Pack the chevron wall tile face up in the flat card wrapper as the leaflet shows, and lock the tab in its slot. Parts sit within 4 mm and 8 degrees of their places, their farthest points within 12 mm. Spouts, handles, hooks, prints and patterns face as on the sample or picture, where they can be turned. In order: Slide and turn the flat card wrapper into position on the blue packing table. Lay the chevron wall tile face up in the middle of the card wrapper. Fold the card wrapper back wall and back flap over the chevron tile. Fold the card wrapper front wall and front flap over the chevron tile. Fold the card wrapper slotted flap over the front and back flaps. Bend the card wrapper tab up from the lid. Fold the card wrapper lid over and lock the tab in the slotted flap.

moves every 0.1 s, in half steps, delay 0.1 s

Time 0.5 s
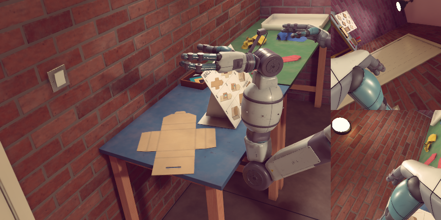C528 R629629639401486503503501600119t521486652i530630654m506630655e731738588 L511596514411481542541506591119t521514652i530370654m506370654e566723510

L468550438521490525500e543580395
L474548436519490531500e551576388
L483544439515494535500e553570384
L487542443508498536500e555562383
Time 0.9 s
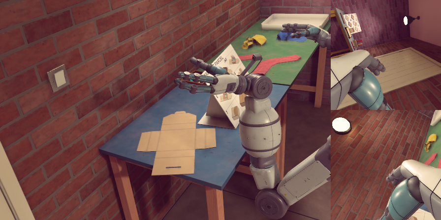C528 R629629639401486503503501600119t521486652i530630654m506630655e731738587 L505606501415458531534500594119t521514652i530370654m506370654e573738488

L490536453504502537500e554550382
L495530462499508535500e553536384
L500526470493514533500
L501524481489516531500
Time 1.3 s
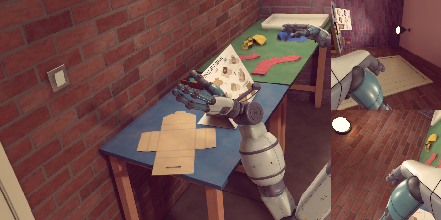C528 R629629639401486503503501600119t521486652i530630654m506630655e731738588 L504612491430437534537509593119t521514652i530370654m506370654e584749463

L500524491486520528500
L500526500484524525500
L500526504481526519500
L498526508479526516500
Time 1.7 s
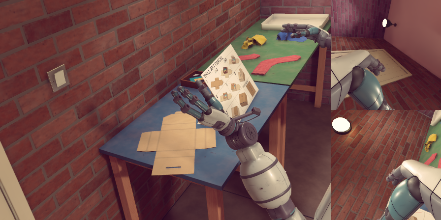C528 R629629639401486503503501600119t521486652i530630654m506630655e731738587 L505617490449430550547527584119t521514652i530370654m506370654e593752441

L495528512477526512500
L493532515475526509500
L493528515478524505500
L493522513483520502500e510494467
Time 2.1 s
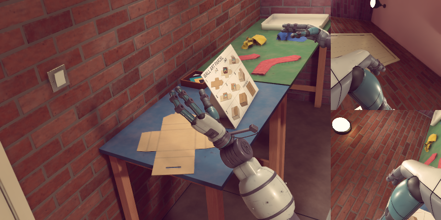C528 R629629639401486503503501600119t521486652i530630654m506630655e731738587 L505623494467437570559544568119t521514652i530370654m506370654e597750425

L495514507489512501500e505498484
L499506503e503500494
Le500500496
Le499500498
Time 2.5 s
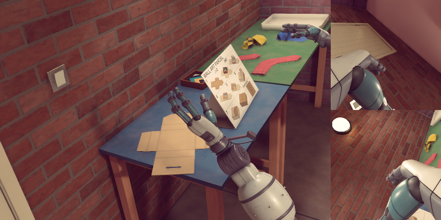C528 R629629639401486503503501600119t521486652i530630654m506630655e731738587 L504625495473441576563549560119t521514652i530370654m506370654e598749421

Le500500500
Le500500500
hold
L500504509496502500500
L503510521490506499500
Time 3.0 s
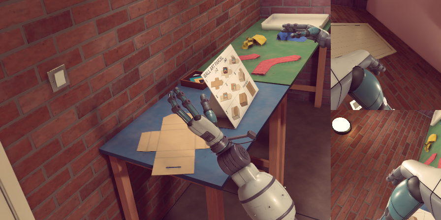C528 R629629639401486503503501600119t521486652i530630654m506630655e731738588 L504625495473441576563549561119t521514652i530370654m506370654e598749420

L505522538483512498500
L506532553475518500500
L506540561470522500500
L509548561470522498500
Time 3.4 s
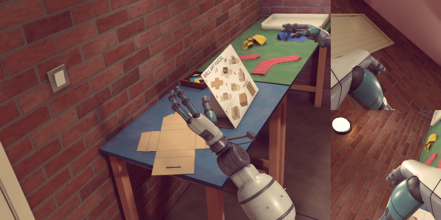C528 R629628639401486503503501600119t521486652i530630654m506630655e731738588 L506630503479450584568555549119t521514652i530370654m506370654e596746414

L507548555470522498500
L505546550468520499500
L493542541467518502500
L482536533465516503500e459466467
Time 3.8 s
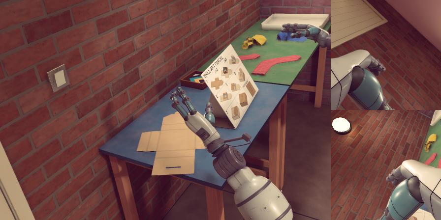C528 R629629639401486503503501600119t521486652i530630654m506630655e731738588 L508640516493470595574562525119t521514652i530370654m506370654e593742408

L472528524464514506500e446450455
L469524519464514506500e437440448
L467524515465514503500e440442457
L468524517464516501500e437436459
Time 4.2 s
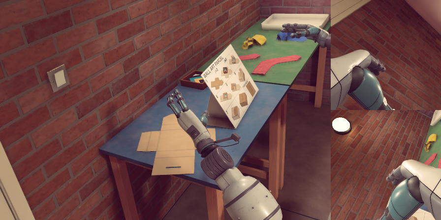C528 R629629639401486503503501600119t521486652i530630654m506630655e731738588 L503647522504494600573568501119t521514652i530370654m506370654e584735402

L470522516466516500500e436430462
L472522515467518498500e437426464
L472520515468518495500
L472518515467516490500
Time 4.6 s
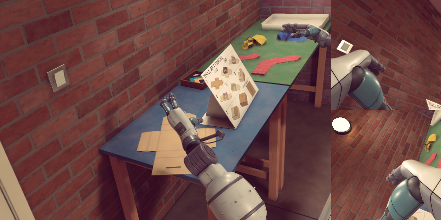C528 R629628639401486503503501600119t521486652i530630654m506630655e731738587 L497654526519521596571564472119t521514652i530370654m506370654e567717394

L473518517468514488500
L475518521469514485500
L477514520474512487500
L483510514480508488500
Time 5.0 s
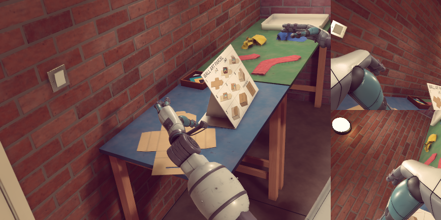C528 R629629639401486503503501600119t521486652i530630654m506630655e731738587 L493658529531537587572551453119t521514652i530370654m506370654e557704390

L490508508487504493500
L496502502
hold
hold
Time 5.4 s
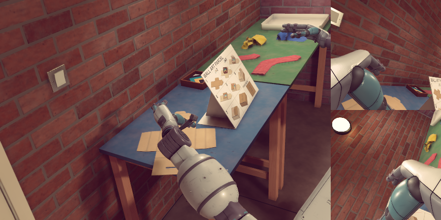C528 R629629639401486503503501600119t521486652i530630654m506630655e731738587 L491660531537544582572542445119t521514652i530370654m506370654e552695390

L499502503
L500510512496500500500
L497520524493502499500
L496536543487506498500
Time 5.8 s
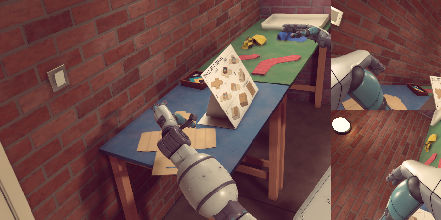C528 R629629639401486503503501600119t521486652i530630654m506630655e731738587 L490661533537545581572541444119t521514652i530370654m506370654e551694390

L494552560482508496500
L494560569478510498500e445430525
L494560569478510498500e443418529
L492554561481508499500e448428535
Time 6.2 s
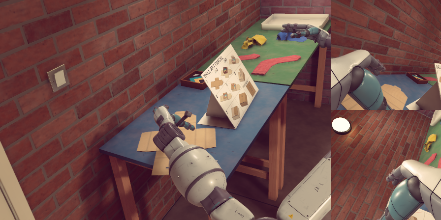C528 R629629639401486503503501600119t521486652i530630654m506630655e731738587 L490673545544554572569531435119t521514652i530370654m506370654e542684394

L492546552484506500500e461464542
L494542547484506500500e475514555
L495546553483506498500e482556576
L495552562481506499500e486576596
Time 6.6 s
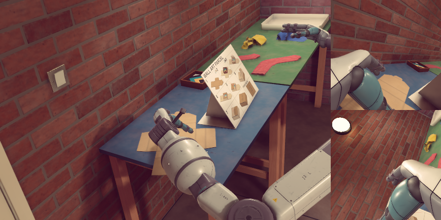C528 R629628639401486503503501600119t521486652i530630654m506630655e731738588 L489683556548562562565522427119t521514652i530370654m506370654e534677403

L493560567481508499500e487564601
L494560565481508499500e484536591
L495560553484506500500
L497556531488504500500
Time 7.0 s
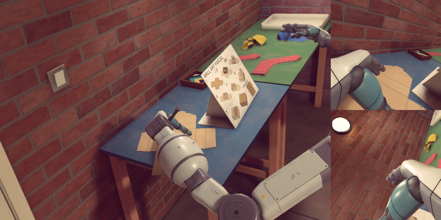C528 R629629639401486503503501600119t521486652i530630654m506630655e731738588 L488696569553569550561510421119t521514652i530370654m506370654e531690424

L496550514494502501500
L496542500
L496530497
L496518497
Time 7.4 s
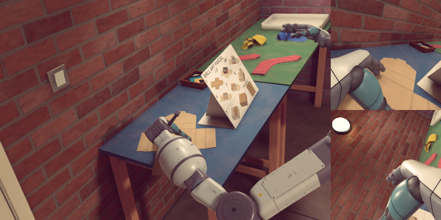C528 R629629639401486503503501600119t521486652i530630654m506630655e731738588 L487706572554571546559507420119t521514652i530370654m506370654e531694430

L497510499
L499506498
hold
Lm498500500
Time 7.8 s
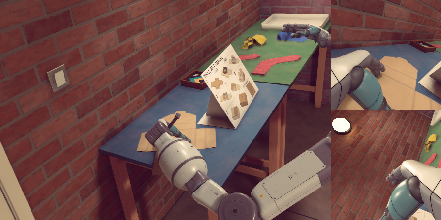C528 R629629639401486503503501600119t521486652i530630654m506630655e731738588 L487707571553570547559508420119t521514652i530370654m507370654e531695430

hold
L500504500
L499506498m497500500
L493508492497502499500
L485510481498504501500
L478510469496506502500
L473510460495508503500m496502501
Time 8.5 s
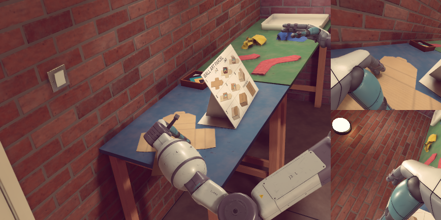C528 R630629639401486503503501600119t521486652i530630654m506630655e731738588 L486707570554571546558509419119t523514652i530370654m507368654e531695429

L471508455494512501500t497500500
L471508452495514503500t496500500
L474508453493514504500t496500500m496505501
L479508450491518505500
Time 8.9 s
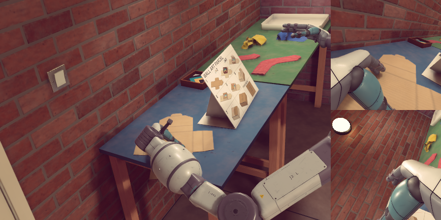C528 R630629639401486503503501600119t521486652i530630654m506630655e731738588 L480707561555573541551509415119t524514652i530370654m506366654e531693428

L486508449490522508500t495500500m496506501
L491508450491526509500m496507501
L498510455490526508500m497508501
L502510467492522507500t496499500m497508501
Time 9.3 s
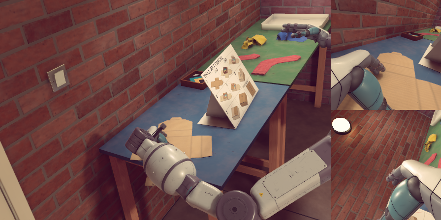C528 R630629639401486503503501600119t521486652i530630654m506630655e731738588 L477707550555578530538509408119t522514652i530370654m505366654e529690428

L502510478493516504500t496499500m498509501
Lm498509502
L503512496t497498500m499509502
Lm499509502
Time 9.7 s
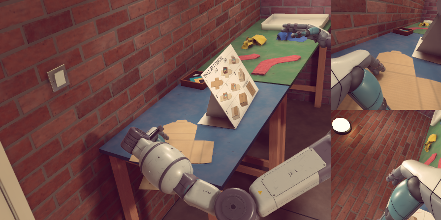C528 R630629639401486503503501600119t521486652i530630654m506630655e731738588 L477707545554581522527508404119t521515651i530370654m505368654e528688428

Lm499510502
Lt501500500i500499499m501502500
Lt499505498i500492496m501498498
Lt501513494i500484491m501487492
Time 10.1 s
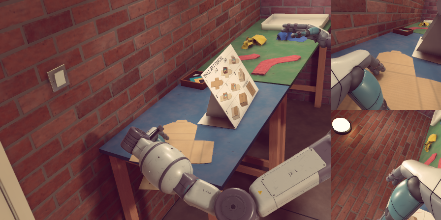C528 R629629639401486503503501600119t521486652i530630654m506630655e731738588 L477707545555581522527508404119t521515651i530370653m506368654e528688428

Lt501524485i500474482m500478485
Lt506525482i500478482m499476483
Lt501517486m499487488
Lt499508491i500493492m500492491
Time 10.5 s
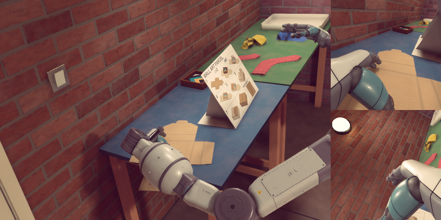C528 R629629639401486503503501600119t521486652i530630654m506630655e731738588 L477709545555581521527506404119t525540636i530344635m506345638e528688428

Li500497497
Lm500497497
Lt497500498
L501500502498498501500t499500499
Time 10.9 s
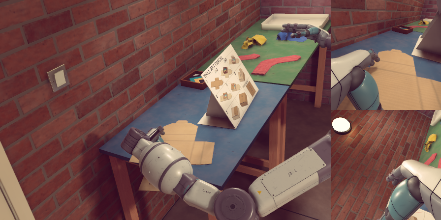C528 R629629639401486503503501600119t521486652i530630654m506630655e731738588 L478709545555581521527506404119t522545630i530340630m506340631e528688428

L507502505497492504500
L516502509498484505500e505488463
L527504515497476506500
L532504521496472509500
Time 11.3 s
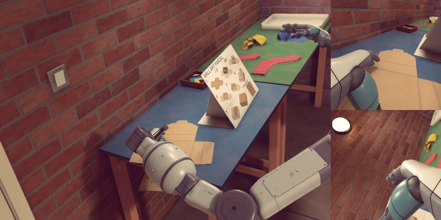C528 R629629639401486503503501600119t521486652i530630654m506630655e731738588 L479709547551582523534505406119t521545630i530340631m506340631e529687425

L533506523496470509500
L529506520498474508500
L520510512498482505500
L511514503499494503500
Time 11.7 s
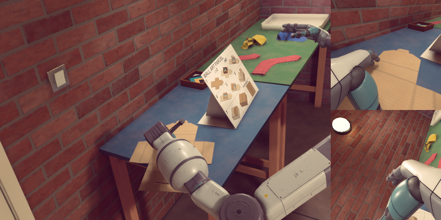C528 R629629639401486503503501600119t521486652i530630654m506630655e731738588 L485710551541586530552505414119t521545630i530340631m506340631e531683415

L502516492499504503500
L501512481499514503500
L501508468496524505500
L504506461495532507500
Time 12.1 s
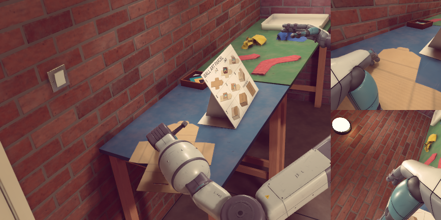C528 R629629639401486503503501600119t521486652i530630654m506630655e731738588 L486713549540587527547505412119t522545630i530340631m506339631e531683413

L508506464495534507500m499501501
L511506474496532505500
L511506483497526504500
L508506489496518502500m499501502
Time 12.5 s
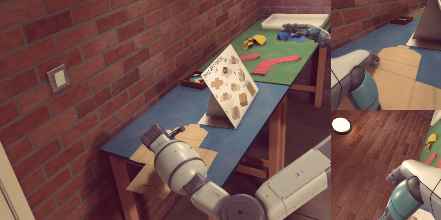C528 R629629639401486503503501600119t521486652i530630654m506630655e731738588 L488713542540590516527505404119t522545630i530340631m506339630e531682413

Lt498500500m499502502
L502506499
L502506499499502498500
hold
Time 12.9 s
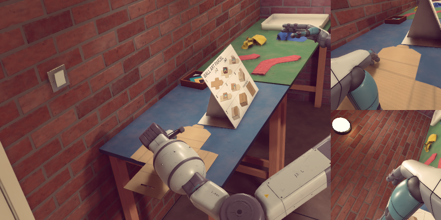C528 R629629639401486503503501600119t521486652i530630654m506630655e731738588 L489713541540591513522505403119t522545630i530340631m506338631e531682414

L500506500m500503502
hold
L502506499498504501500m500504502
L506506494498510501500
L508508489496520502500
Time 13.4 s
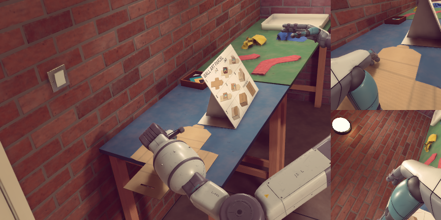C528 R629629639401486503503501600119t521486652i530630654m506630655e731738588 L489713541539591513521505402119t522545630i530340631m506339631e531682414

L512508484497530504500
L516508484498536505500
L519506485497540506500
L518506488497540506500t498499501
